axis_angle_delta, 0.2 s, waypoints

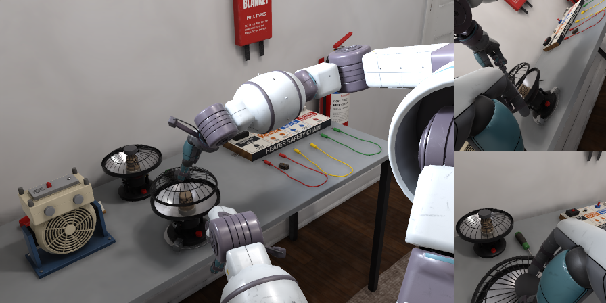R 787 51 982, 37 26 -89, 57 -82 -1, 20, tips 21 30 153, 23 85 154, 9 55 79. L 536 209 928, 42 -1 -91, -64 70 -30, 46, tips 22 -12 153, 21 -103 155, 9 -54 93. Base. Camera -63 813 1632, 59 -66 -47, -76 -64 -6

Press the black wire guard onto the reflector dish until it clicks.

right position: -0.1 -0.1 -1.9; rotation: 0.70 -0.71 -0.11 0.1; gripper: 0.5; thumb: 0.3 3.4 -1.1; index: 0.6 -3.4 -1.2; middle: 0.0 -0.1 0.1
left position: 0.0 -0.1 0.1; gripper: 4.6; thumb: 0.0 0.1 0.0; index: -0.1 0.0 0.0; middle: 0.0 0.0 0.0
base: 0.0 0.1 0.0
